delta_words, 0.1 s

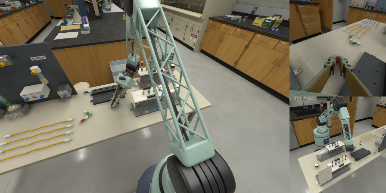R -244 655 565, -45 62 -65, -82 0 57, 12. Base. Camera 682, 0 71 70, 100 0 0

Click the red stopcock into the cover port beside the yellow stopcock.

R right 3 up 11 away 5 tipaway 0 close 12 B500500500
